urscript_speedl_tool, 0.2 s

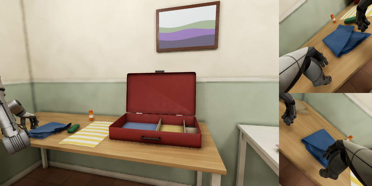R -849 410 1086, 0 100 0, 15 0 99, 40, tips 14 23 134, 24 79 136, 6 79 136, -12 79 131. L -1070 412 1153, 0 100 0, -42 0 -91, 39, tips 14 -23 134, 25 -79 136, 6 -79 135, -12 -79 132. Base. Camera 509, 0 14 99, 100 2 0

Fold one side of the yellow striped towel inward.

speedl(in_tool([0.001, 0.001, 0.000, 0.00, 0.00, 0.00]), a=5) # right
rq_move(157) # right
set_thumb([0.000, 0.000, 0.000]) # right
set_index([0.000, 0.000, 0.000]) # right
set_middle([0.000, 0.000, 0.000]) # right
set_ring([0.000, 0.000, 0.000]) # right
speedl(in_tool([-0.001, 0.000, 0.000, 0.00, 0.00, 0.00]), a=5) # left
rq_move(158) # left
set_thumb([0.000, 0.000, 0.000]) # left
set_index([0.000, 0.000, 0.000]) # left
set_middle([0.000, 0.000, 0.000]) # left
set_ring([0.000, 0.000, 0.000]) # left
set_base([0.011, -0.093, 0.00])
